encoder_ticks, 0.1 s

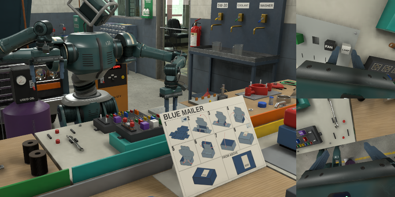R joints 109 77 -79 119 -71 113 -132, 336 -338 1125, 1 0 -100, -2 -100 0, 110. L joints 74 48 -80 99 79 -90 49, 474 227 908, 1 0 -100, -2 -100 0, 38. Torso joints 401. Base. Camera 1672 -718 1431, -79 53 -29, 56 83 0
3292,2919,1144,3405,1241,3331,546,110,2890,2590,1143,3174,2945,1026,2608,38,401,0,0,2048

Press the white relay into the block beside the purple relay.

3293,2919,1144,3406,1241,3331,546,110,2869,2587,1135,3166,2927,1047,2606,38,401,0,0,2048
